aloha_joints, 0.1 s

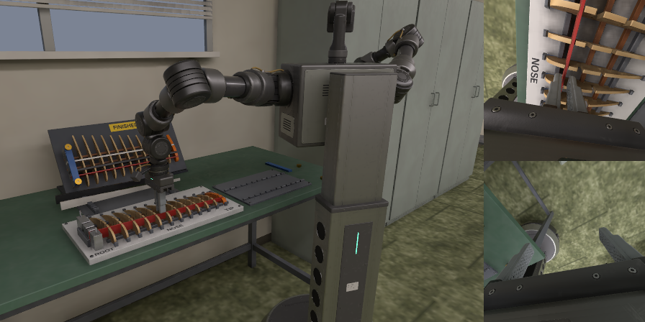R joints -49 140 30 110 -52 19 142, 493 -387 1029, 0 0 -100, 13 -99 0, 110. L joints 78 135 -112 118 -59 -6 3, 3 627 891, -1 0 -100, 91 41 -1, 11. Torso joints 772. Base. Camera -1100 656 1383, 92 -25 -29, -26 -96 0
[1.354, 2.363, -1.953, 2.056, -1.032, -0.104, 0.059, 0.10, -0.848, 2.440, 0.529, 1.915, -0.915, 0.334, 2.480, 1.00, 0.772, 0.000, 0.000, 0.000]

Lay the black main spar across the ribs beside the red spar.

[1.330, 2.316, -1.870, 2.049, -1.081, -0.068, 0.116, 0.10, -0.854, 2.441, 0.529, 1.911, -0.913, 0.333, 2.478, 1.00, 0.773, 0.000, 0.000, 0.000]
